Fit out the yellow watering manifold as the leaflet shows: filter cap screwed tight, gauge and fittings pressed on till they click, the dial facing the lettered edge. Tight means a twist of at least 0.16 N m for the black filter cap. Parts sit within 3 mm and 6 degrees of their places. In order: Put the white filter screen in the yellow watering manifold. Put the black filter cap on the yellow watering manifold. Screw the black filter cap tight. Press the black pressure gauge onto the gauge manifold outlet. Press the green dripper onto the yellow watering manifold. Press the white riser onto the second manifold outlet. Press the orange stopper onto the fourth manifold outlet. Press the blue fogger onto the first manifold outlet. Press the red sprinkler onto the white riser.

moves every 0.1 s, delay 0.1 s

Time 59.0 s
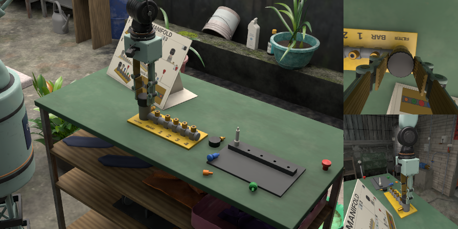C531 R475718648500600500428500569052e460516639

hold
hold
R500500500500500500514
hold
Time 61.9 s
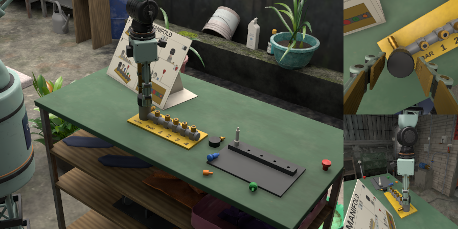C531 R476718648500600500531499405066e460516639

R500500500500458500500
R500500500500457500500
R499499500500456500500
R500500500500456500500
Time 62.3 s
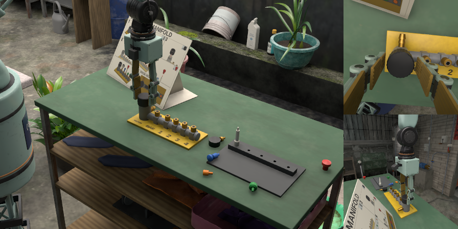C531 R475718648500600499580499440066e460516639

R500500500500457501500
R501500500500457501500
R501500500501457501500
R500500500501457500500
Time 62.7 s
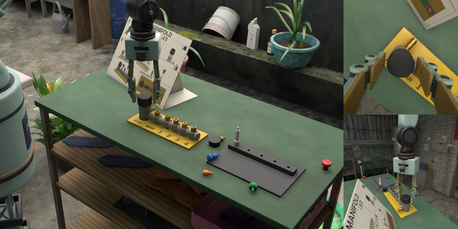C531 R475718648500600499600500499066e460516639

R500500500500457500500
R500500500500461500500
R500500500500477500500
hold
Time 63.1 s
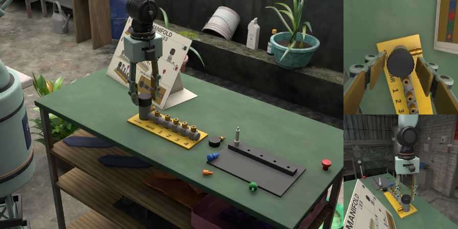C531 R475718648500600499583500556066e460516639

hold
hold
R500500500500500500500
R500500500500500500460
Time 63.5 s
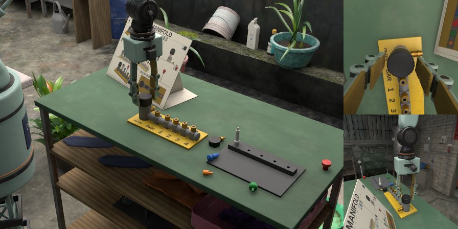C531 R475718647500600499579500561067e460516639

R500500500500500500460
R500500500500500500460
R500500500500500500460
R500500500500500500490
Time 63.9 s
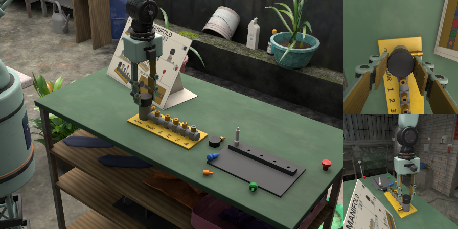C531 R475718648500600499579500561053e460516639

R500500500500500500490
R500500500500504500490
R500500500500519500500
R500500500500535500500
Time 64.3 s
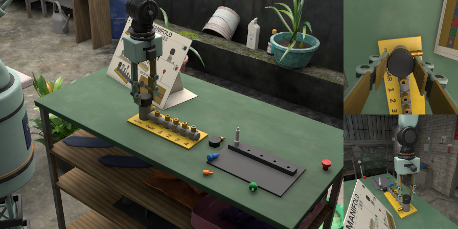C531 R475718647500600500582500558052e460516639

R500500500500542500500
R500500500500543500500
R500500500500543500500
R500500500500543500500
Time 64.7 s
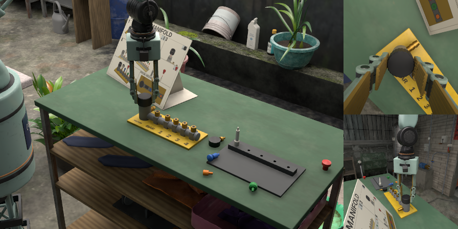C531 R475718647500600500600500509052e460516639

R500500500500543500500
R500500500500543500500
R501500500500543500500
R501500500500543500500
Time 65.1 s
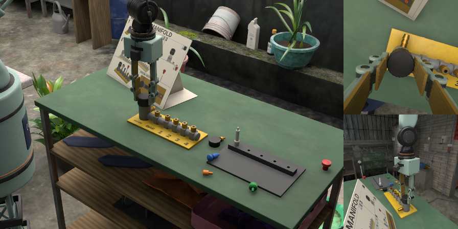C531 R475718647500600500586500449052e460516639

R501500500500543500500
R501500501500543500500
R501500500500543500500
R501500500500543500500
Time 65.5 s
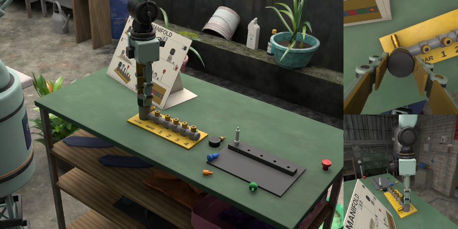C531 R475718648500600500532500405052e461517639

R501500500500543500500
R501500500500543500500
R501500500500542500500
R501500500499542500500
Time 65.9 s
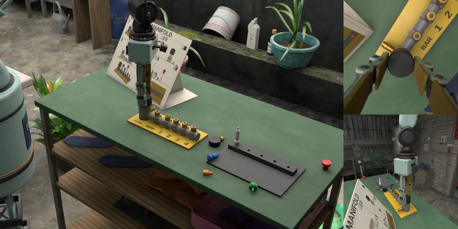C531 R475718648499600500470500405052e461517638

R501500500499541500500
R501500500499543499500
R501500500499544499500
R501500500499543500500
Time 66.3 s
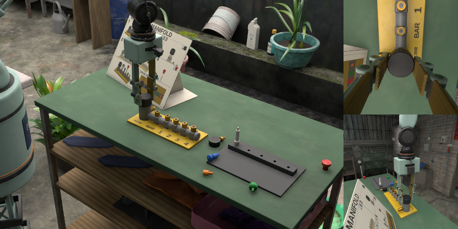C531 R475718648500600500422500437052e461517639

R501500500500542500500
R501500500500542500500
R501500500500542500500
R501500500500537500500
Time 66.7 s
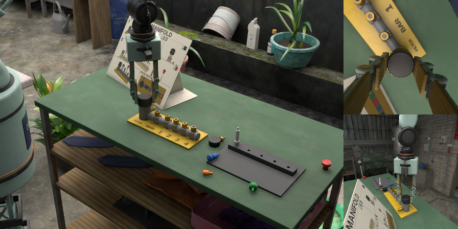C531 R475718648500600500400500493052e461517639

R500500500499528500500
R500500500499521500500
R500500500500518500500
R500500500500518500500
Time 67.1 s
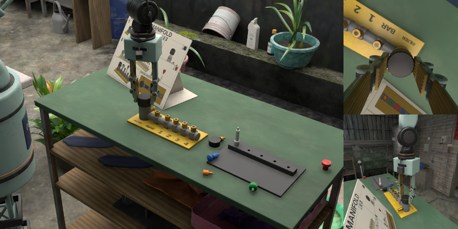C531 R475718648500600500404500528052e461517639

R500500500500519500500
R501500500500518500500
R500500500500519500500
R500500500500517500500
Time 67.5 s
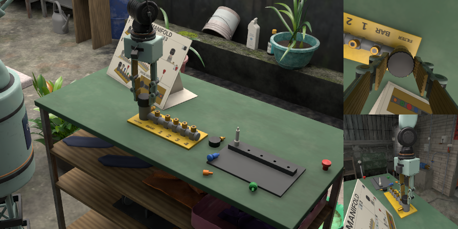C531 R475718648500600500414500552053e461517639

hold
R500500499500504500500
hold
hold
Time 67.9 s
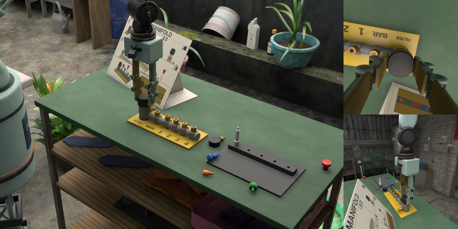C531 R475718648500600500420500561053e461517639

R500500500500502500513
hold
hold
hold
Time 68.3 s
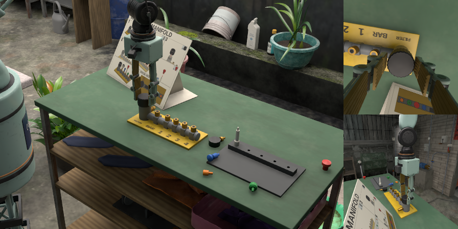C531 R475718648500600500421500561065e461517639

hold
hold
R500497500
R500491500
R501482498500499500500
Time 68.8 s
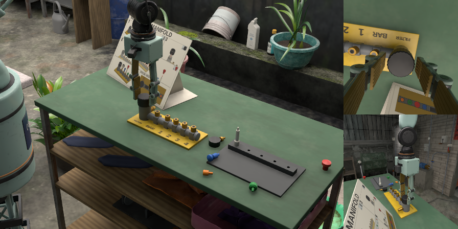C531 R476717648500600500422500562066e461517638

R503474496500498500500
R508474492500496502500
R512481487501495505500
R517491483503494507503
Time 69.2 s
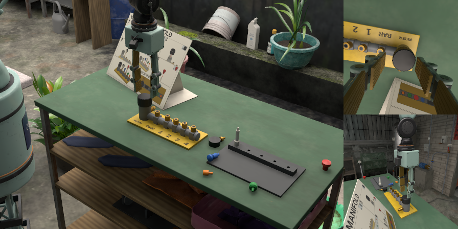C531 R477707645499600501419499559066e455509633

R519496481505495507503
R522499479507496507500
R525501476509497507500
R527503473511498506500
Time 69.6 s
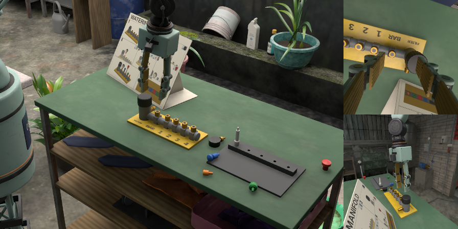C531 R485706637489599508416486552069e462509620

R529504471513499504500
R530506470515500502500
R531507469516500501500
R532508469517501499500
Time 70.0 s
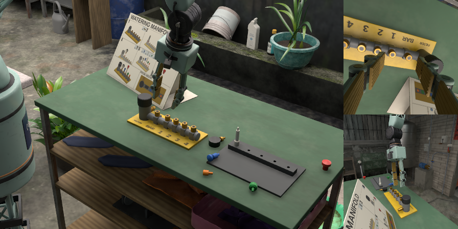C531 R498708625482595526416472547069e473514600

R533510469518501496500
R532511470519501494500
R532511471518502492500
R530512472518503490500
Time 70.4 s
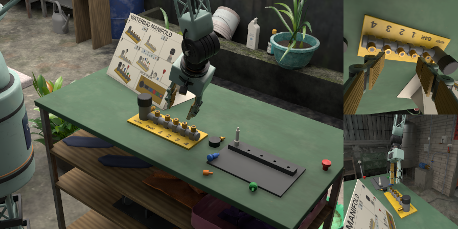C531 R511712613486587548415465539069e484525576

R529512474517503487500
R527513476515503485500
R525512479513503484500
R523513481512504483500
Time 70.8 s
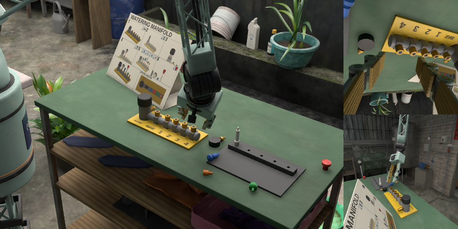C531 R523716603501575566410472534069e491537554

R521513483511504483500
R518513486509504482500
R516513490507504482500
R513514494505504484500
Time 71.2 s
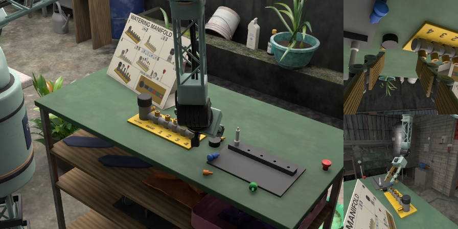C531 R532721596520562575407489534069e495550539

R510514497503503489500
R505510500501502494500
R502505502
hold
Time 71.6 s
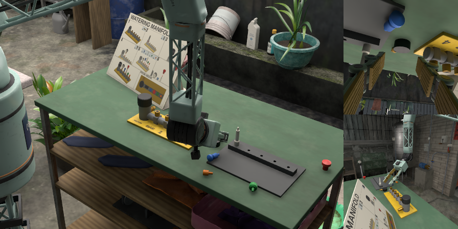C531 R535726594531556577407500537069e499561533

hold
R499501500
hold
hold
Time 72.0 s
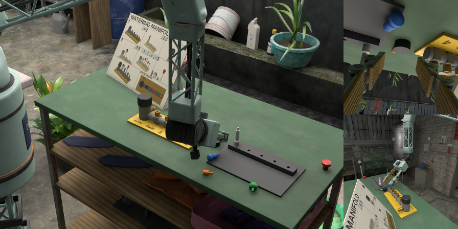C531 R535726595531556576407500537069e499561533

hold
R499500501
hold
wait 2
R501504502500500500478
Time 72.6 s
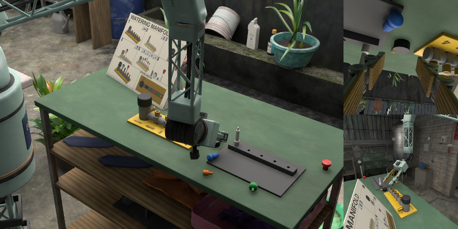C531 R535726595531557576407500537069e499561533

R503509505
R505516509
R505519511
R505518511
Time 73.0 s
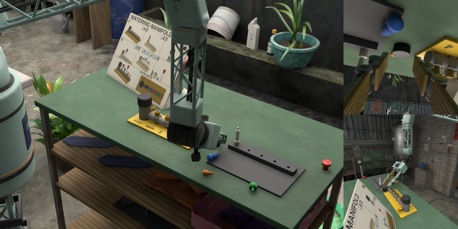C531 R536731598531556577407500537048e501564535

R503515509
R502510505
R502506503
R501503501
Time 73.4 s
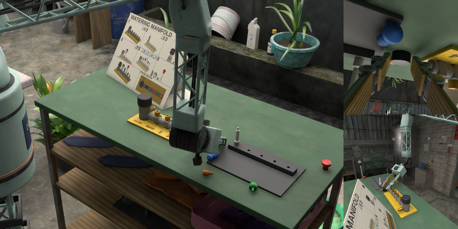C531 R538736601531556577407500537047e504571538

hold
hold
R500500500500501500460
R500500500500501500460
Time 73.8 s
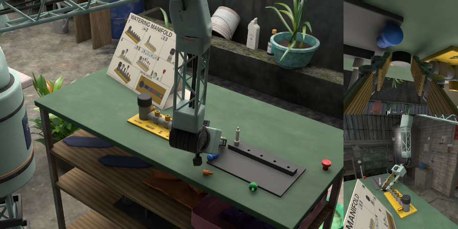C531 R538737601531556576407500537047e504571538

R500500500500500500460
R500500500500500500460
R500500500500500500490
R500500500500500500490
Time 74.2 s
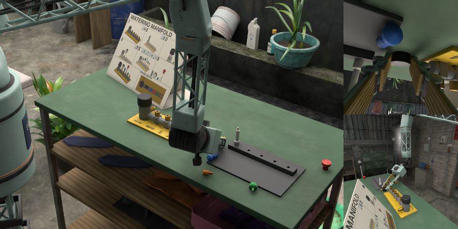C531 R538737601532556576408500538040e504571538

R500500500500500500490
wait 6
R500499500
hold
hold
hold
R500491500
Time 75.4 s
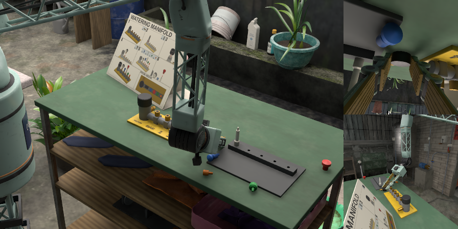C531 R538737601532556576408500538040e504571538

R499480501499500500500
R495467504496499504500
R490459509493498508500
R487460512489497512500
